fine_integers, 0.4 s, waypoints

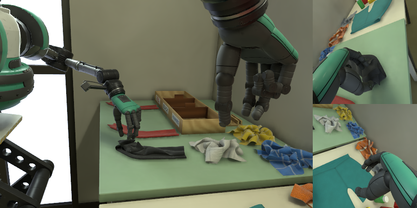R 503 -380 278, -1 1 -100, 89 45 0, 49, tips 15 15 125, 23 79 126, 6 79 126, -10 40 66, -22 39 59. L 395 106 53, 7 -12 -99, -52 84 -14, 37, tips 15 -21 124, 24 -73 125, 7 -73 126, -10 -40 66, -21 -39 59. Base. Camera 312 -685 377, 22 94 -26, 98 -21 4
50324,-37978,27811,-16466,-26650,-46,4932,1512,1475,12473,2332,7886,12551,624,7928,12552,-1010,4043,6579,-2171,3894,5943,39477,10649,5267,-8439,29816,-2031,3744,1509,-2066,12434,2371,-7317,12518,667,-7302,12560,-1009,-4010,6583,-2148,-3884,5937,0,0,0

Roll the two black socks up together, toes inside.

50333,-37993,27807,-16491,-26671,-24,4936,1525,1454,12474,2328,7891,12548,618,7891,12547,-1024,4049,6551,-2130,3830,5868,38541,12210,3748,-8380,29605,-3052,3799,1461,-2140,12436,2362,-7146,12511,665,-7353,12558,-1015,-4000,6653,-2080,-3963,5858,-12,-1,-6
